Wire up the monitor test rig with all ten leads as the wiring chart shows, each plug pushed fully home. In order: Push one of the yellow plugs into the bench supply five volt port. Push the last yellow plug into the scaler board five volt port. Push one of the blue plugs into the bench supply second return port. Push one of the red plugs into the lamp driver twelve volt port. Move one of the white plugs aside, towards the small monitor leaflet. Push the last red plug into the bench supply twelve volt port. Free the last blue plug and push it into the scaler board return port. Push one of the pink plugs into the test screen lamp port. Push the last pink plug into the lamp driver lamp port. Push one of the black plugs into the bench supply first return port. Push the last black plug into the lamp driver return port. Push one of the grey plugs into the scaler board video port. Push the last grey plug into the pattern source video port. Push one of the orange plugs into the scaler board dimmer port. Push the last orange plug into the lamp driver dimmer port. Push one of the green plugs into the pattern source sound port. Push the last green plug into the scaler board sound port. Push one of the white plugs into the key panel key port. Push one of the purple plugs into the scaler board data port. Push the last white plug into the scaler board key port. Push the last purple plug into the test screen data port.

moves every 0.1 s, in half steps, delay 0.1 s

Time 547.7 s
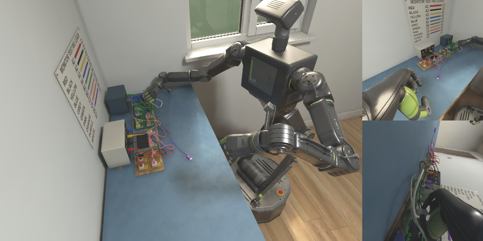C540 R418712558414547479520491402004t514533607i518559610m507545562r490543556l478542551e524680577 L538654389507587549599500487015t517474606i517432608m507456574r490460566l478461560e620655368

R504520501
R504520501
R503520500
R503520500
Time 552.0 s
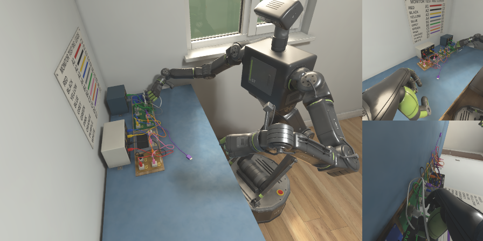C540 R423710560415551485520503402012t518527606i517566607m506543574r490540566l478539559e531680585 L537654389507587549599500487015t517474606i517432608m507456574r490460566l478461560e620655368

R530446502498500499500
R555426495494502491500i500501500
R573420483487502481500
R587432461477502467500
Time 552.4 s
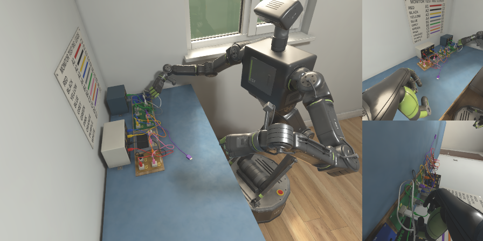C540 R429700560416553484519501402015t518526606i517568608m506543574r490540566l478539559e537679592 L537654390507587549599500487015t517474606i517432608m507456574r490460566l478461560e620655368

R586452438471504455500
R573476414467508447500e512492514
R556494400464510443500e496496499
R544508396467510440500
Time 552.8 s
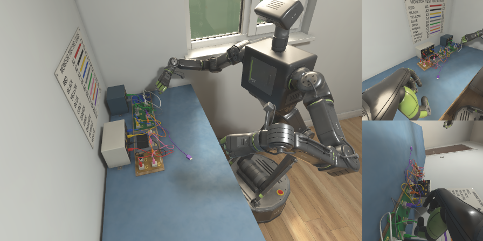C540 R447691546435571475512477403015t518526606i517568608m506543574r490540566l478539559e544676598 L538654389507587549599500487015t517474606i517432608m507456574r490460566l478461560e620655368

R537512396468512438500
R535514395471516438500
R535516395475520438500
R536516391480524439500
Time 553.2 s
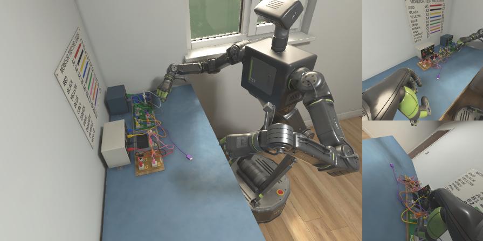C540 R458695520473587459483454413015t518526606i517568608m506543574r490540566l478539559e538678593 L537654389507587549599500487015t517474606i517432608m507456574r490460566l478461560e620654368

R537518386484526440500
R539518383490526441500
R541520380495526445500
R541520380500528451500
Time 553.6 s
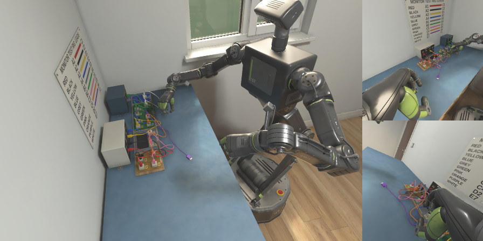C540 R465699499501588453452460422015t518526606i517568608m506543574r490540566l478539559e533680587 L538654389507587549599500487015t517474606i517432608m507456574r490460566l478461560e620654368

R543518381506528457500
R543520381508526464500
R542522382509522470500
R541530390509520474500
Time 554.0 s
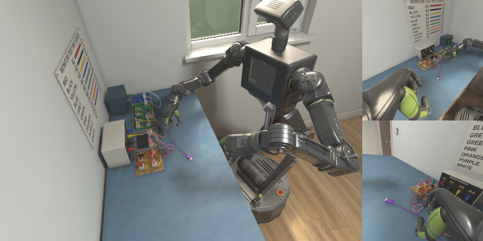C540 R476705470523586454426484435015t518526606i517568608m506543574r490540566l478539559e526689565 L538654389507587549599500487015t517474606i517432608m507456574r490460566l478461560e620654368

R538538397509518480500
R533540418508512486500
R524534441503506492500
R512522472
